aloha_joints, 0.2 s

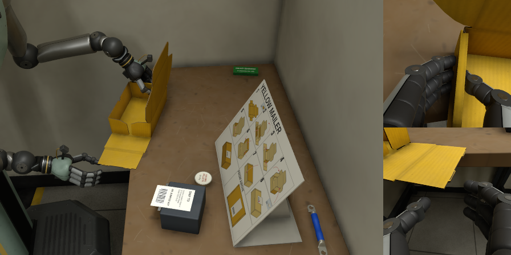R joints -22 24 -66 97 68 0 107, 316 -117 -22, 94 -2 -34, -1 -100 1, 49, tips 0 -34 145, 23 32 147, 0 33 147, -23 32 147. L joints -2 16 0 105 -45 -56 123, 562 223 43, 58 -18 -79, -33 -94 -3, 3, tips 0 25 143, 23 5 144, 0 4 144, -23 4 143. Torso joints 815. Base. Camera 486 -1057 942, 13 74 -66, 98 -19 -2
[-0.030, 0.282, 0.008, 1.838, -0.781, -0.971, 2.151, 0.03, 0.000, 0.025, 0.143, 0.023, 0.005, 0.144, 0.000, 0.004, 0.144, -0.023, 0.004, 0.143, -0.391, 0.412, -1.153, 1.687, 1.187, -0.005, 1.868, 0.39, 0.000, -0.034, 0.145, 0.023, 0.032, 0.147, 0.000, 0.033, 0.147, -0.023, 0.032, 0.147, 0.815, 0.000, 0.000, 0.000]

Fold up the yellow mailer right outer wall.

[-0.036, 0.285, -0.001, 1.827, -0.762, -0.967, 2.138, 0.00, 0.000, -0.003, 0.131, 0.023, 0.018, 0.136, 0.000, 0.018, 0.136, -0.023, 0.017, 0.136, -0.361, 0.430, -1.126, 1.703, 1.150, -0.044, 1.877, 0.39, 0.000, -0.034, 0.145, 0.023, 0.032, 0.147, 0.000, 0.033, 0.147, -0.023, 0.032, 0.147, 0.814, 0.000, 0.000, 0.000]
